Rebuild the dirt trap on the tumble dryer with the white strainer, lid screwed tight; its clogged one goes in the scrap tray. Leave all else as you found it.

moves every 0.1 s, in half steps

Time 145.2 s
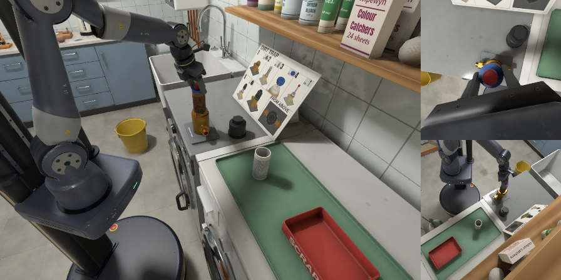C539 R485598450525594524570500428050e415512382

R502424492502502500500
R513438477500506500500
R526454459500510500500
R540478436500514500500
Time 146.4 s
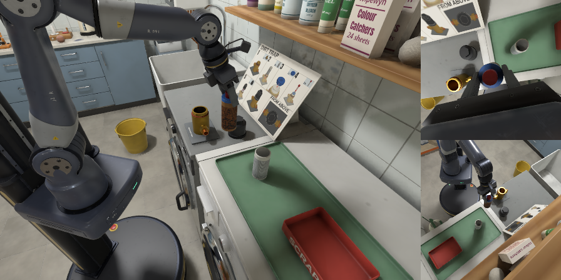C539 R514587404531594515540501408050e418510370

R555500409498520498500
R555500407498522500500
R555500407500522500500
R553500409500520498500
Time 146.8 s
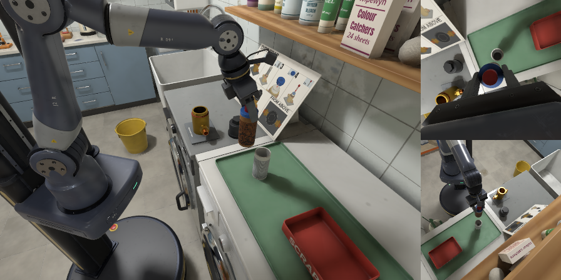C539 R527588384533594509525501403050e425512367

R553500409500520498500
R555500407500520500500
R555500409500520500500
R553500409498522498500
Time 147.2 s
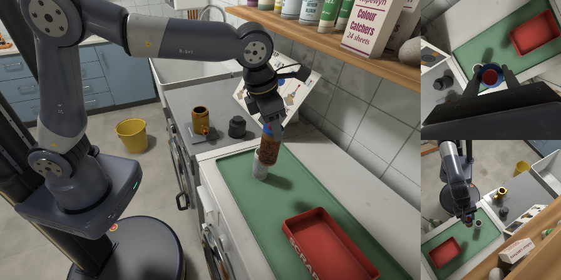C539 R540588364534594504509501400050e435517363

R553498409498522498500
R551498411500520500500
R553500409500520500500
R553504409500520498500
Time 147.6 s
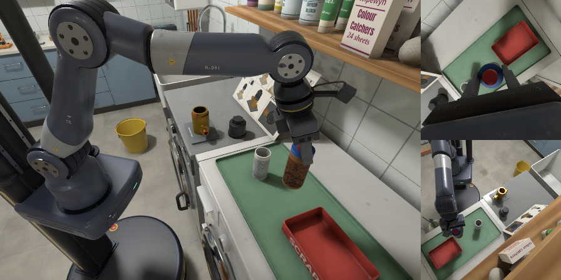C539 R552589344534594498494501400050e447524356

R551508411500520498500
R547526417500518498500
R542548428498516498500
R527568450498512500500
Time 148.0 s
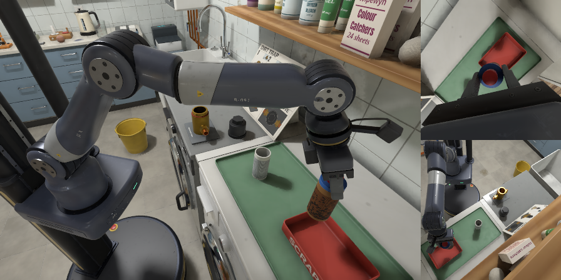C539 R563598327533594493481500402050e459535349

R512574471500508500500
R503560488
R500540498
R498518502
